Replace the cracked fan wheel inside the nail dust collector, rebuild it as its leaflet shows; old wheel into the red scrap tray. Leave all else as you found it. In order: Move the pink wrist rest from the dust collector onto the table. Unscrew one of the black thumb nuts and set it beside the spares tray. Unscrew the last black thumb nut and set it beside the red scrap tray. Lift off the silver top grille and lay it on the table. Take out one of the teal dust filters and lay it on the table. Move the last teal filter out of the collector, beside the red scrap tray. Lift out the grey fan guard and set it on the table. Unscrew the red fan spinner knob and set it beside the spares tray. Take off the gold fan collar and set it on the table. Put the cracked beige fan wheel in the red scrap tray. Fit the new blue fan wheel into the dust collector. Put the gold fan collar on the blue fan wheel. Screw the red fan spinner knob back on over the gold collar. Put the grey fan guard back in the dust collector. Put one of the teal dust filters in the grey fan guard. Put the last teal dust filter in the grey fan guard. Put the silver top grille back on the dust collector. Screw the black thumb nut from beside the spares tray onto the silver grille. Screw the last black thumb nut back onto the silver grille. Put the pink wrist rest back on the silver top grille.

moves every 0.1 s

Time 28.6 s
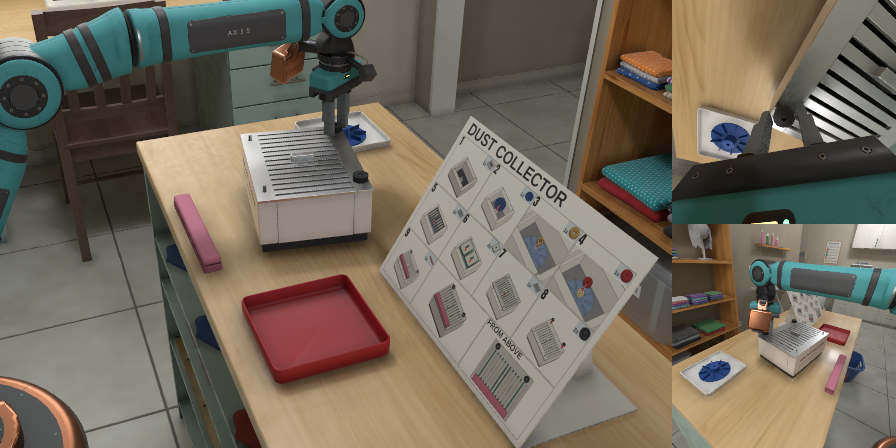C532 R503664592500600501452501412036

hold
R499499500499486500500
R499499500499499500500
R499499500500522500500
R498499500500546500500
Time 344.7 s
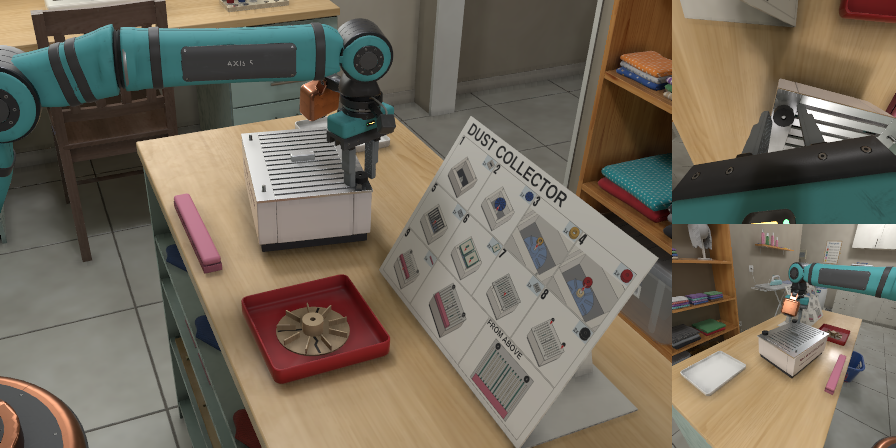C532 R514664543500600500430500428036

R498498500499461500500
R499499500500482500500
R499499500
hold
hold
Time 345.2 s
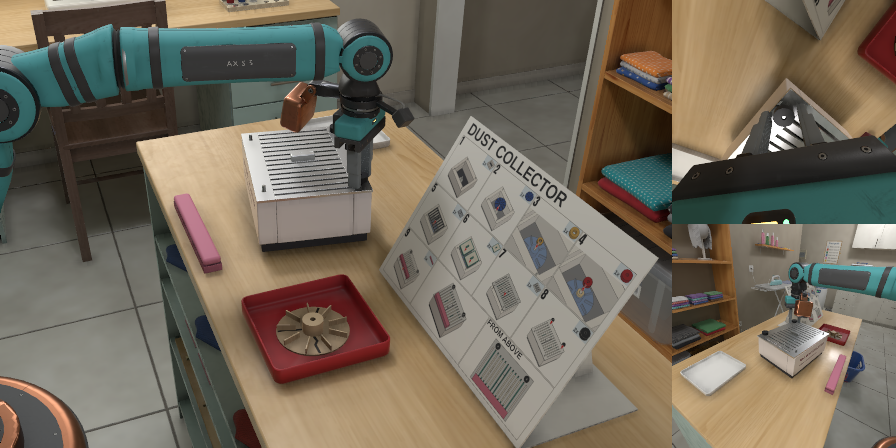C532 R514664543501600500459500409036

R498498500500500500464
hold
hold
hold
hold
R499498500500509500500
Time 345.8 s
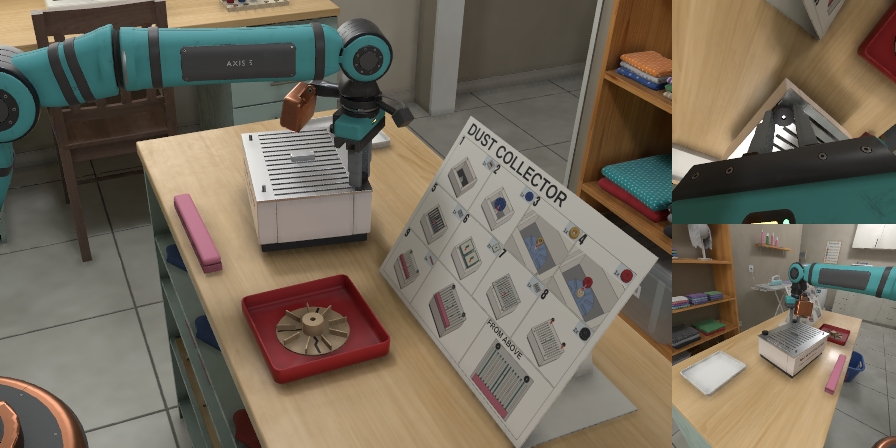C532 R514664543501600500459500409027

R499499500500521500500
R499499500500533500500
R499499500500539500500
R499499500500536500500
R499499500500529500500
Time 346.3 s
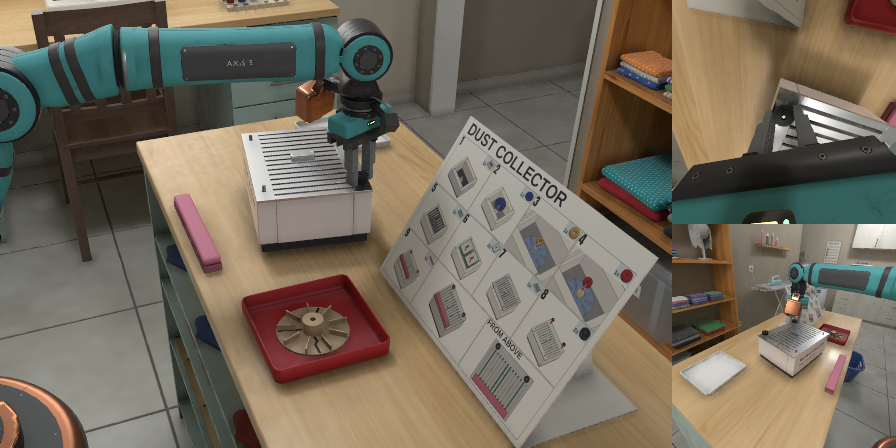C532 R514664543501600500426500433027

R499498500500493500500
hold
hold
hold
hold
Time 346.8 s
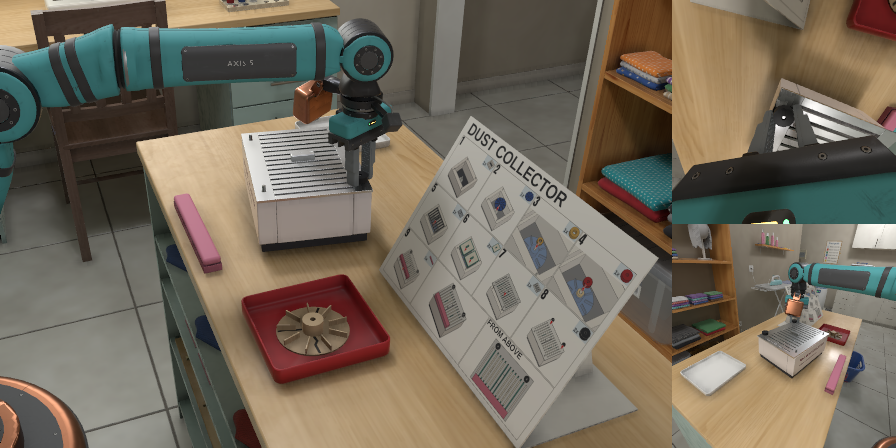C532 R514664543500600500432500426026

R498498500500499500518
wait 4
R499499500
hold
hold
R499491500
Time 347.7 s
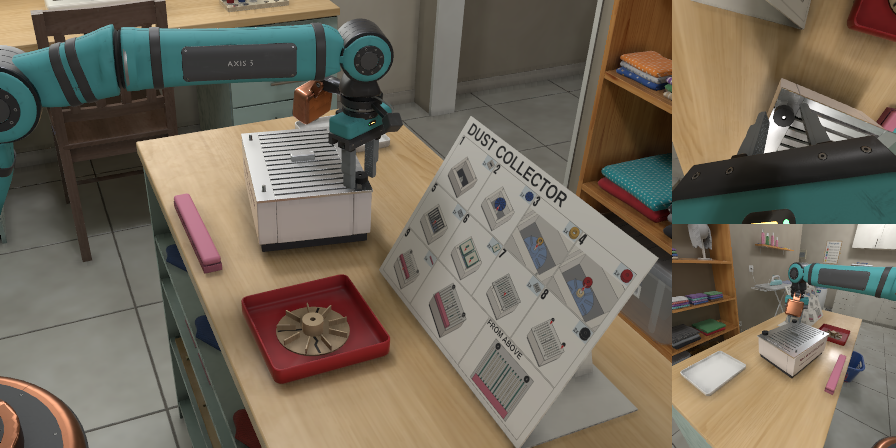C532 R514664543500600500433500426044

R497482500500501500503
R489472500500505500500
R478467500500512499500
R467472500500524500500
R461480499500535499503
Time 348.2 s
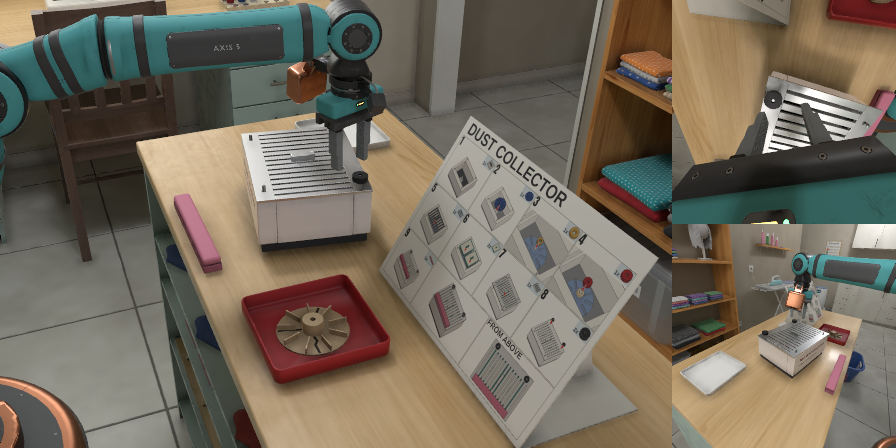C532 R508655543500600500423500437050

R461490499500544500500
R463496499501549500500
R465498500501551500500
R467500500501551500503
R467500500500551500500
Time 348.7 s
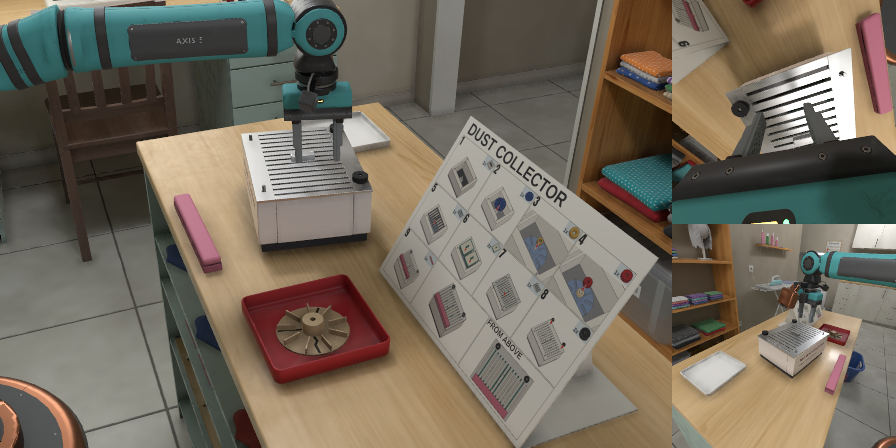C532 R494654542500600500400500496053

R467501500500551500500
R467502500500551500500
R467502500500552500503
R467502500501552500500
R467501499501552500500
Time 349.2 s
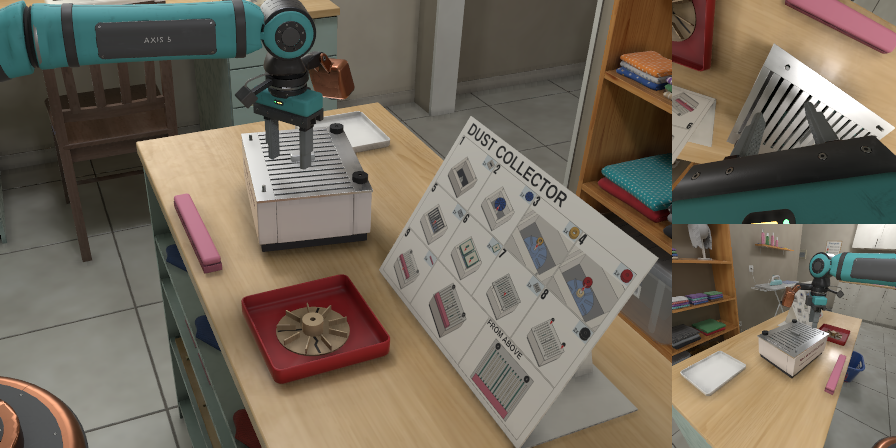C532 R482655542500600500421500561056

R467502499500551500500
R467502499500551500500
R468503500500551500500
R468503500500552499500
R467504500500552500500
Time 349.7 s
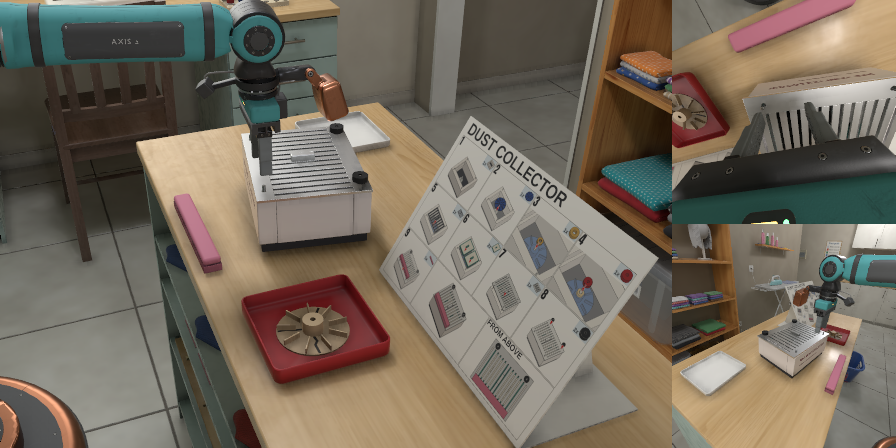C532 R471657542500600500477500597056

R467504500500552500500
R468505500500551500500
R468506500500551500500
R468507500500551500500
R468508499500551500500
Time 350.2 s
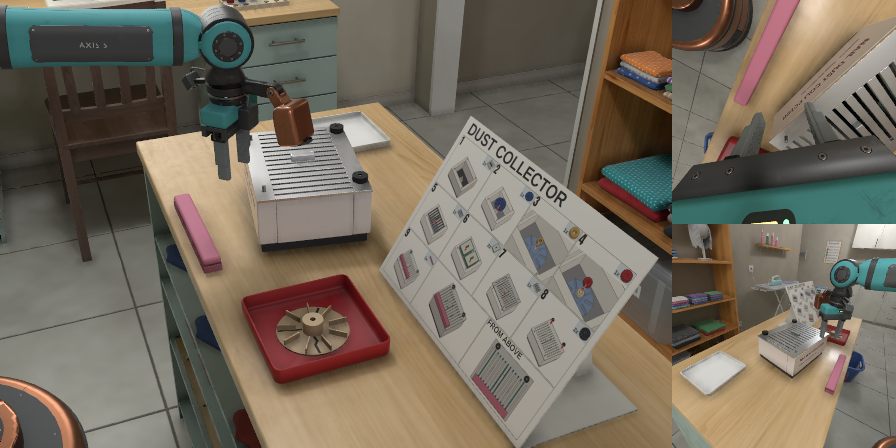C532 R459659542501600500544499590056

R467509499500551500500
R466510499500550500500
R463513500500545500500
R461516500500538500500
R465516500500527500500
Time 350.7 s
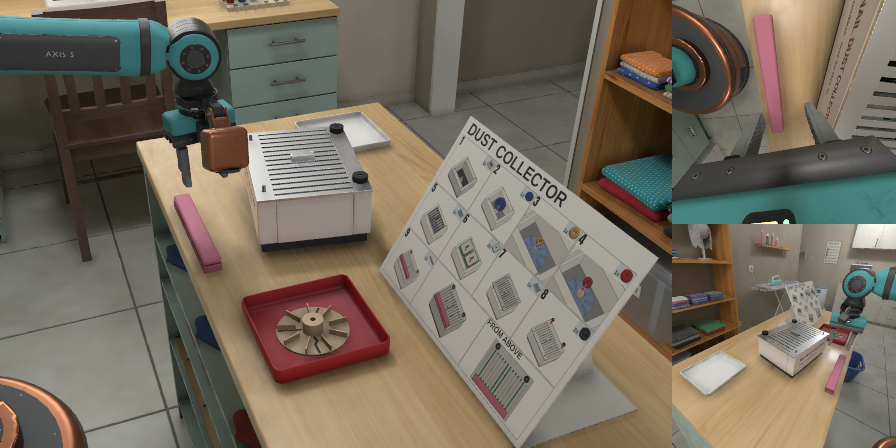C532 R445665541501600500588499548056

R473512500
R483507499500507500500
hold
R496501500
R498500500
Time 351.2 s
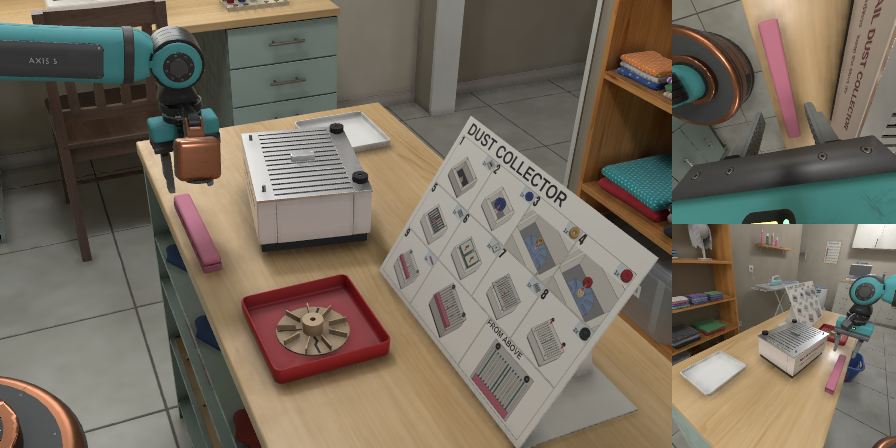C532 R440667541501600500592499539056

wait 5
R500499499
hold
hold
R500505500
R500513501500501501500
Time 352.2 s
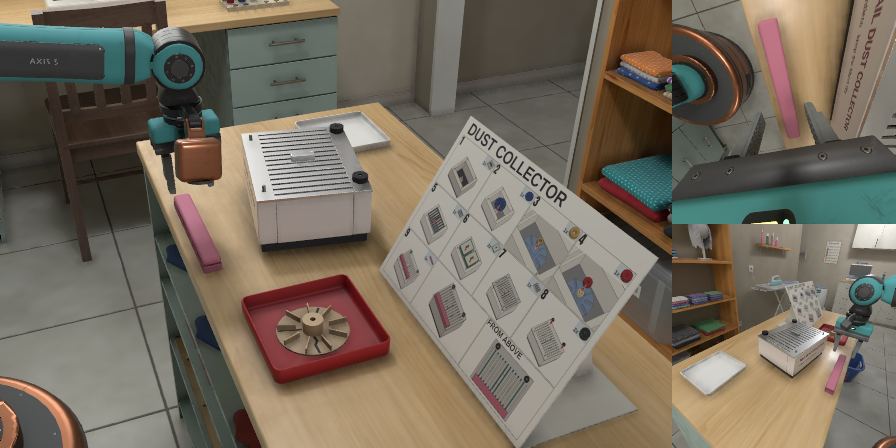C532 R440668541501600500592499539056

R500526501
R500536501
R500543500
R499545500
R499540500
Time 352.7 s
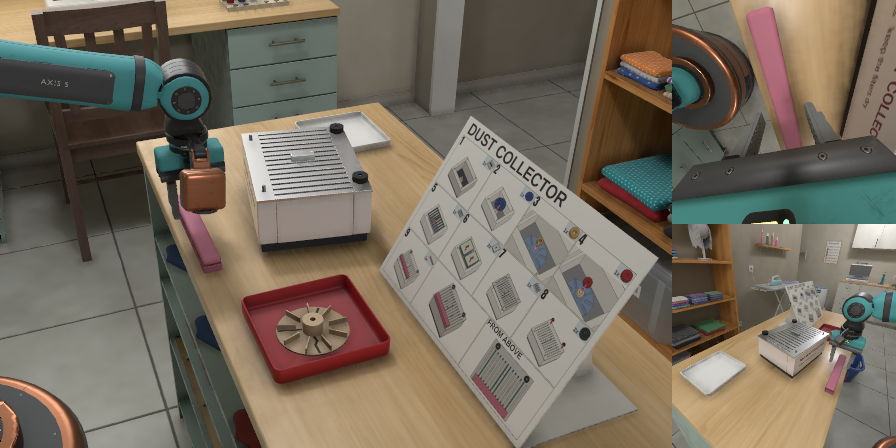C532 R441683542500600500592500539056

R499533500
R499525500
R499518499
R499511499
hold
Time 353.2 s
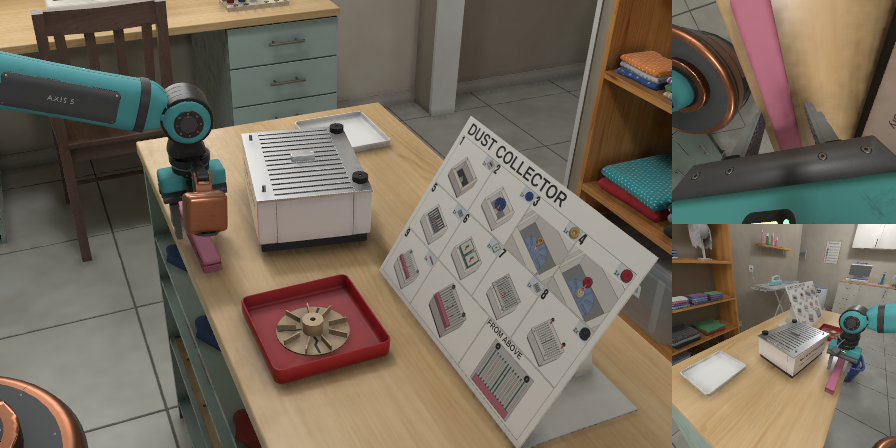C532 R441692542500600500592500539056

hold
hold
R499499500500500500460
R499499500500500500460
R499499500500500500460
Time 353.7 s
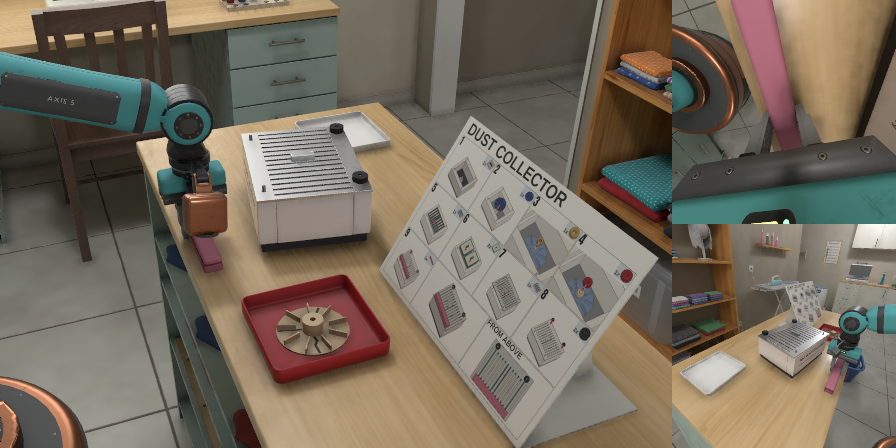C532 R441692541500600500592500539032

R499499500500500500469
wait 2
R499492500
R500483500
R504466503500501500500
R510450507500503499500
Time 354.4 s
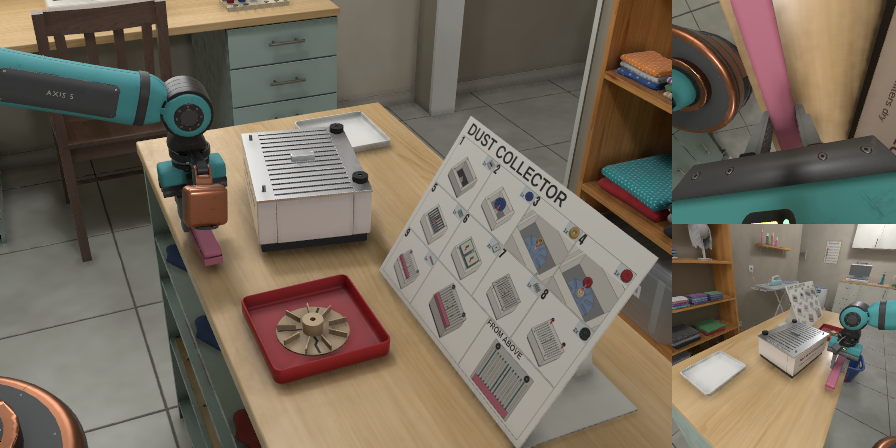C532 R441687542500600500592500538031

R520436512500505499500
R529429517500508500500
R537427522501509500500
R543430526501510500500
R546441528501509500500
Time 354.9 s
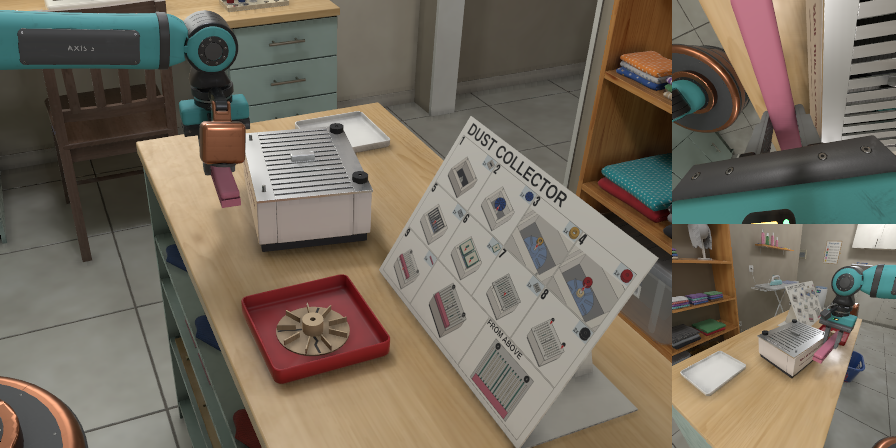C532 R454661549500600500596500528031

R547456529500508500500
R541480524500506500500
R531500519500504500500
R518512511
R508514506
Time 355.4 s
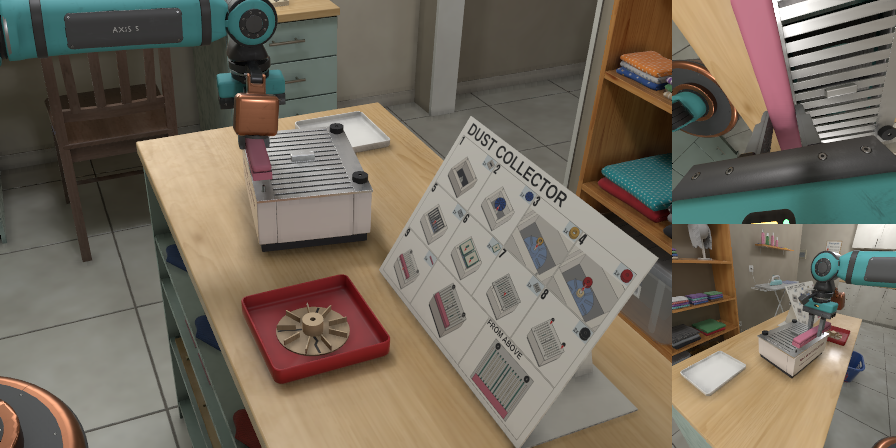C532 R467656557500600500598500522031

hold
R500504501
hold
hold
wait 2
R498502500500501500500
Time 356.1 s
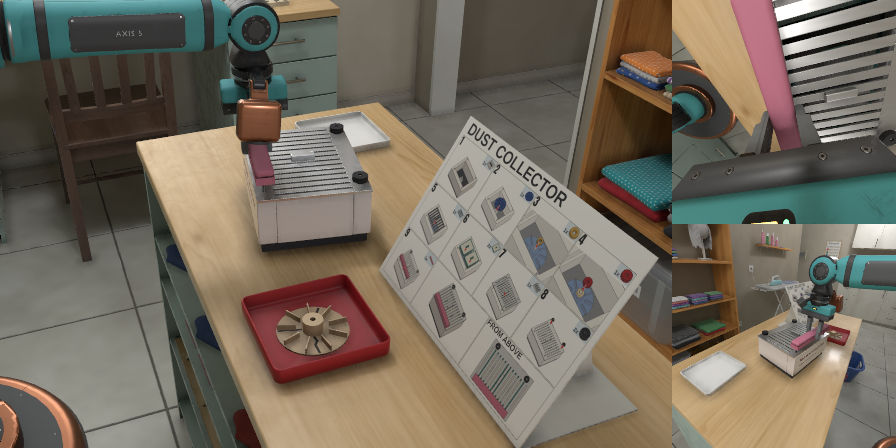C532 R468658558500600500598500522031

R498505500
R498507500
R498506500
R499505500
R499503500
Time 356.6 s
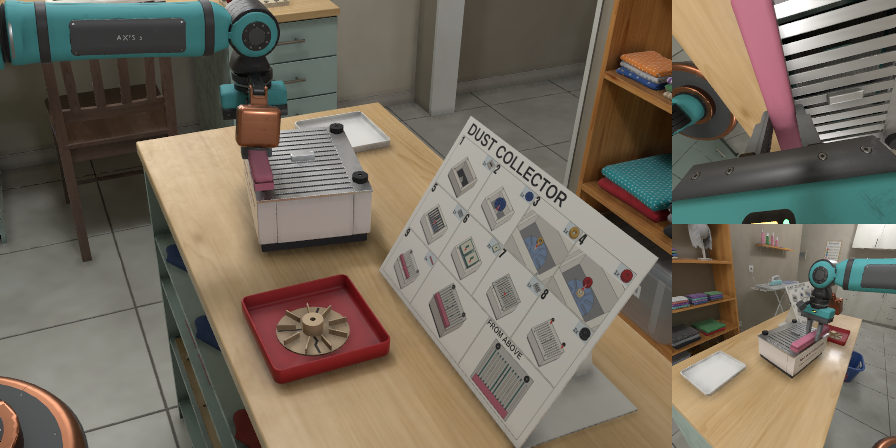C532 R468661558500600500598500521031

hold
hold
hold
hold
R498501500
R498503500
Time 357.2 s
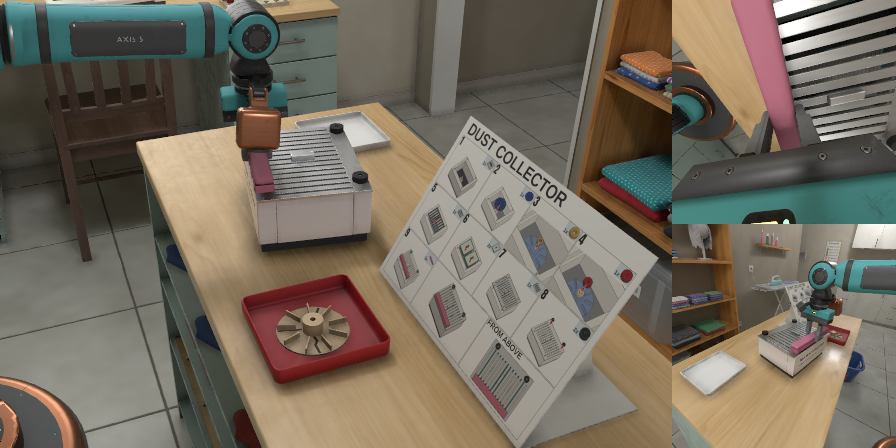C532 R468662558500600500598500521031

R498505500
R499505500
hold
hold
hold
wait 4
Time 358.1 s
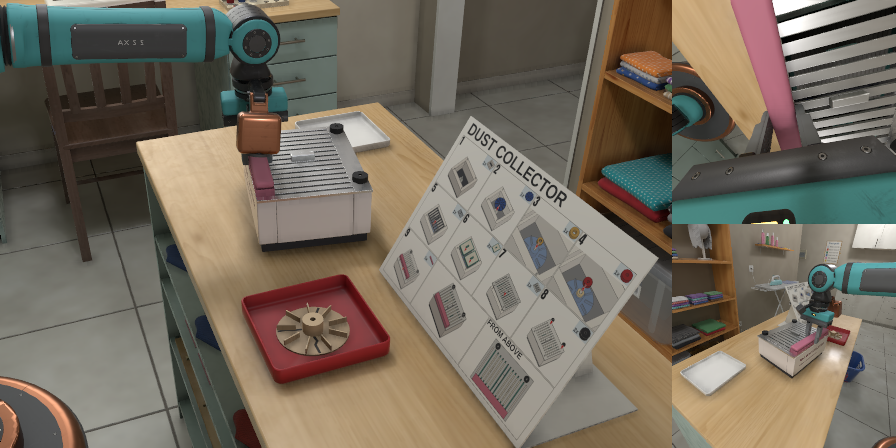C532 R468663558500600500598500521031

R498499500500500500525
hold
hold
R499498500
hold
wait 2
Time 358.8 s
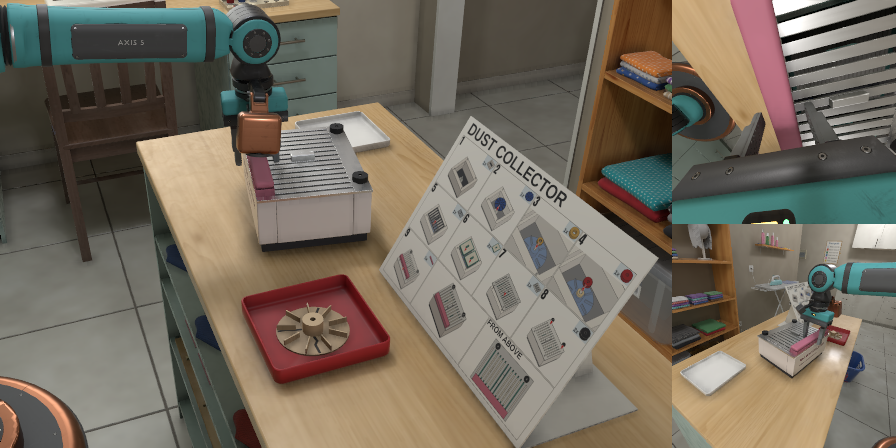C532 R468663558500600500598500521056

R498492500
R498484500500500500516
R496471499
R492460498500500500540
R482450494500500499538
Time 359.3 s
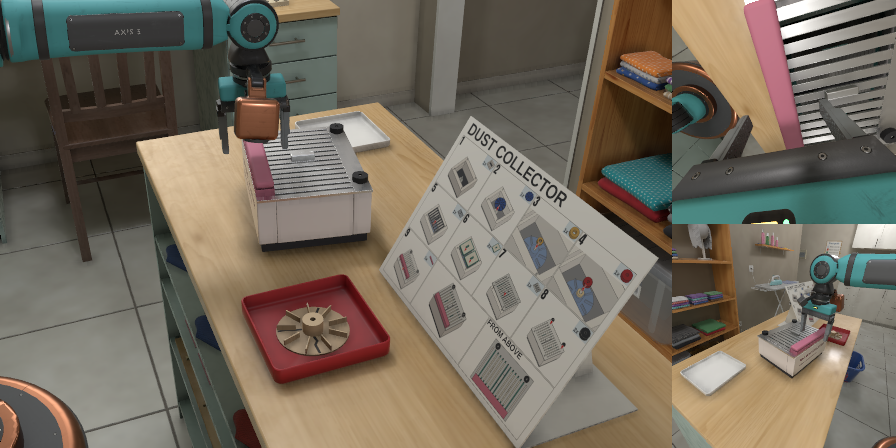C532 R467655557500600500598500521105

R471446490
R465449488
R465456488
R472467490
R480477493
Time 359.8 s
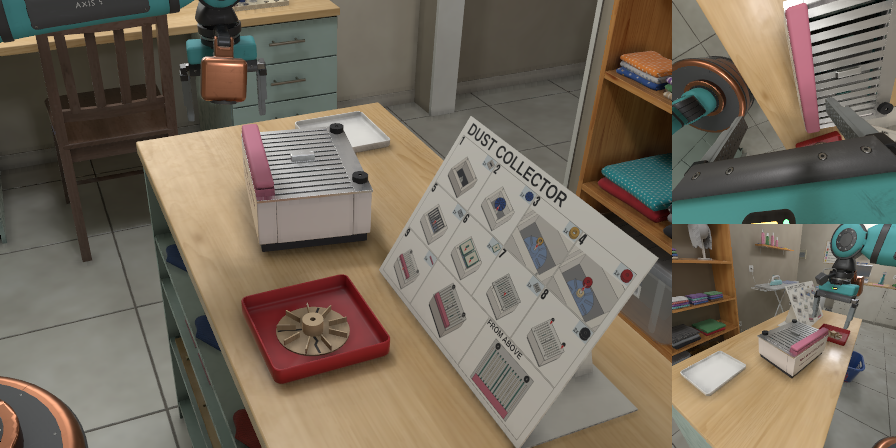C532 R456638553501600500598499521110

R488487496
R494493498500500501500
hold
hold
hold
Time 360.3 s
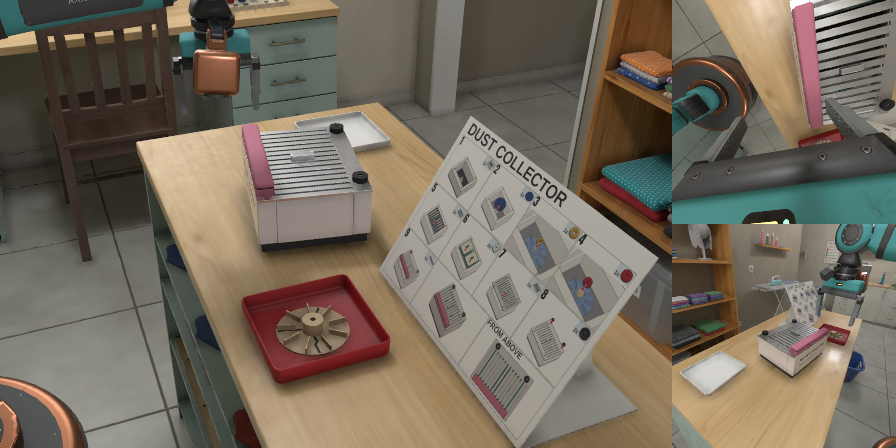C532 R454636552500600500598500521110

R498499500
hold
hold
hold
hold
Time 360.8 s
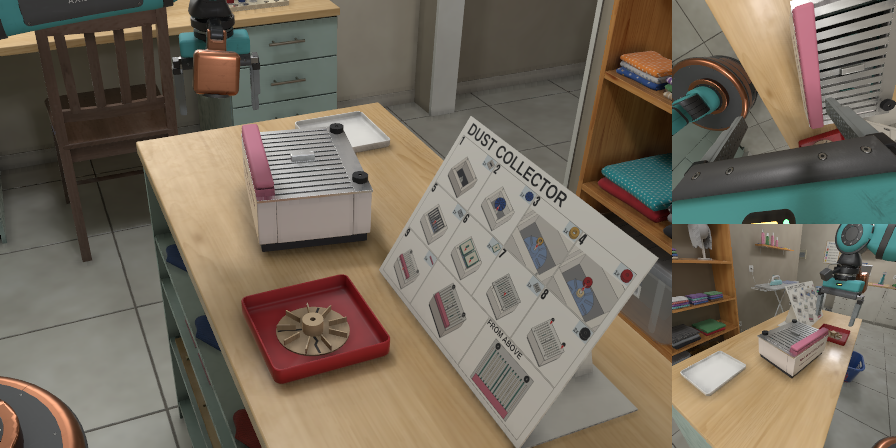C532 R454636552500600500598500521110

done
